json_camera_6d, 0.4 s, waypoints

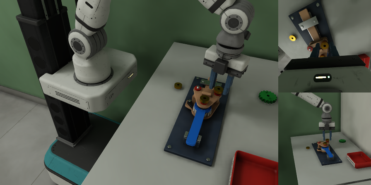R 244 -16 748, 1 76 65, 77 40 -49, 34. Base. Camera 562, -1 -76 -65
{"arm": {"position": [0.244, -0.016, 0.748], "rotation": [0.632, -0.507, 0.586, 0.774, 0.401, -0.489], "gripper": 0.034}, "base": [0.000, 0.000, 0.000]}

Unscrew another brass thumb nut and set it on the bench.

{"arm": {"position": [0.244, -0.016, 0.747], "rotation": [0.992, 0.067, -0.105, -0.124, 0.642, -0.757], "gripper": 0.034}, "base": [0.000, 0.000, 0.000]}
